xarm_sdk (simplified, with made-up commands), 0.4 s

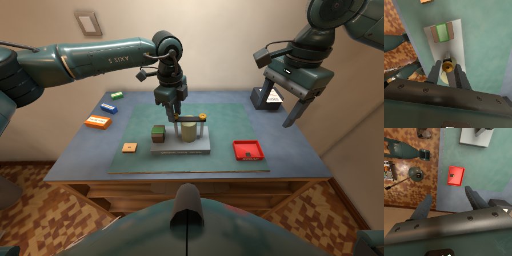R 391 -217 255, 0 1 -100, 94 34 0, 80. L 485 48 165, 0 0 -100, 90 -43 0, 33. Base. Head -1 46. Camera 110 -2 491, 69 -2 -72, -2 -100 0
right.set_servo_cartesian([390.6, -217.5, 255.2, -179.9, -0.4, 110.0])
right.set_gripper_position(618)
left.set_servo_cartesian([484.9, 48.4, 165.0, 179.9, 0.1, 64.6])
left.set_gripper_position(259)
base.move(0.0, 0.0, 0.0)
head.move(-1.3, 46.3)

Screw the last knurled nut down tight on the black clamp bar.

right.set_servo_cartesian([390.5, -217.8, 254.8, -179.9, -0.5, 109.9])
left.set_servo_cartesian([484.7, 48.4, 164.6, 180.3, 0.2, 98.7])
left.set_gripper_position(13)
